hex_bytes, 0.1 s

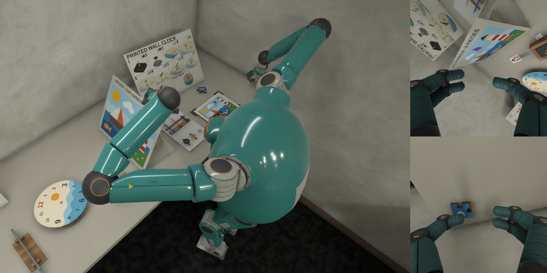R 373 1027 1177, 5 97 23, -67 -14 73, 46, tips 0 -32 130, 12 31 131, -12 31 131. L -170 728 663, -43 76 49, -17 46 -87, 45, tips 0 31 130, 12 -31 131, -12 -31 131. Base. Camera 1077, 6 80 60, 100 -7 0

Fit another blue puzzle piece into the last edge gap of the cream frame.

7DB7FB8537FC7FA809A25800800800800800800800800800800800800800800800A40800800800800800800800800800800800800
